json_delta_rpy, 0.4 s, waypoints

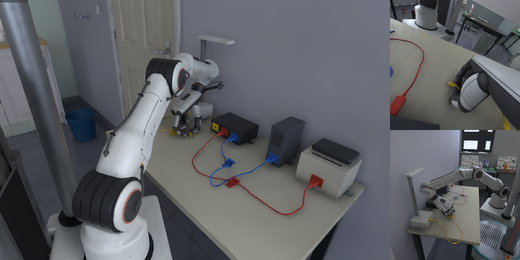R 370 457 -4, 5 -22 -97, -97 -24 1, 0, tips 24 51 153, 26 79 156, 9 62 96, -14 57 86, -30 57 77. Base. Camera 117 -435 530, 26 84 -48, 96 -29 2

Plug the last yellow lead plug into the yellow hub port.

{"arm": {"position": {"x": -0.4, "y": -1.1, "z": 11.5}, "rotation": {"roll": 0.0, "pitch": 0.1, "yaw": 0.1}, "thumb": {"thumb_x": 1.2, "thumb_y": 4.9, "thumb_z": -1.8}, "index": {"index_x": 1.1, "index_y": -6.0, "index_z": -3.0}, "middle": {"middle_x": 0.0, "middle_y": 0.0, "middle_z": -5.4}, "ring": {"ring_x": 0.1, "ring_y": 1.4, "ring_z": -5.3}, "little": {"little_x": -0.4, "little_y": 1.4, "little_z": -4.0}}, "base": {"forward": -0.2, "left": -0.4, "turn_left": 0.0}}
